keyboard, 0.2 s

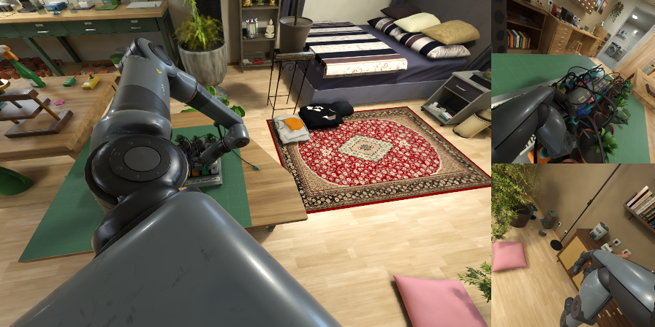R 480 327 -54, -1 100 0, 58 0 -82, 28, tips 17 16 108, 27 77 109, 6 44 75, -13 40 67. L -216 560 462, -70 48 52, 44 -27 85, 0, tips 16 -36 107, 25 -57 110, 6 -44 65, -13 -42 58. Base. Head 43 54. Camera 625, 0 81 58, 100 0 0

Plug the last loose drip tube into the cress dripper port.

L> d1 f5 s1 j1 z5 thumb -1 18 7 index 2 -17 8 middle 0 -2 5 ring 0 0 3
